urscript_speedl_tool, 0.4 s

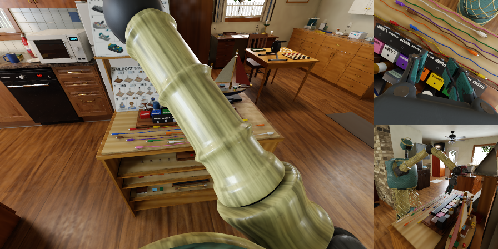R -19 465 760, 27 95 -17, -92 19 -35, 48. Base. Head -29 39. Camera 621, 0 64 77, 100 0 0

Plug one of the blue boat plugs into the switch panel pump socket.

speedl(in_tool([0.070, -0.101, 0.074, 0.33, 0.23, -0.58]), a=5)
rq_move(146)
set_base([0.000, 0.000, 0.000])
set_head([0.00, 0.00])
